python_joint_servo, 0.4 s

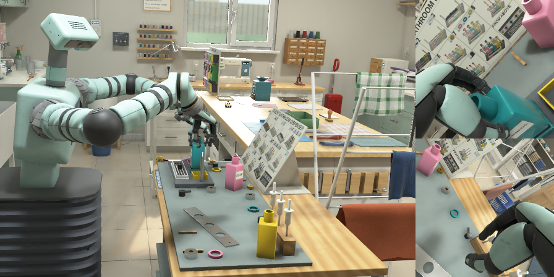R joints 71 83 -42 114 109 -85 55, 499 -261 275, 0 0 -100, 94 34 0, 14, tips 13 21 104, 13 58 105, 5 36 62. L joints 81 67 -72 109 80 -84 92, 556 220 151, 1 6 -100, -100 -4 -1, 45, tips 13 -8 105, 20 -65 105, 6 -65 105. Torso joints 251. Base. Camera 268 -1630 631, 17 96 -24, 99 -16 5
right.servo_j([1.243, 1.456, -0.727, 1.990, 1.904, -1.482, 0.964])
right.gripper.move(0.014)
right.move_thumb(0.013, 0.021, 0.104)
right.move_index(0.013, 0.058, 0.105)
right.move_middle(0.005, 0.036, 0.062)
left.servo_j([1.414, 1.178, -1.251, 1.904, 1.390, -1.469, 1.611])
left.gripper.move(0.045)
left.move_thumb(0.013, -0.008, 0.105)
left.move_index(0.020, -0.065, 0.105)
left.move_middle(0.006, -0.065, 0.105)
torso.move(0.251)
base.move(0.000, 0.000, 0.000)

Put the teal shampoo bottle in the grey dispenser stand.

right.move_index(0.013, 0.057, 0.105)
right.move_middle(0.005, 0.037, 0.061)
left.servo_j([1.379, 1.165, -1.260, 1.903, 1.336, -1.447, 1.622])
left.gripper.move(0.030)
left.move_thumb(0.014, -0.028, 0.102)
left.move_index(0.019, -0.054, 0.104)
left.move_middle(0.005, -0.056, 0.103)
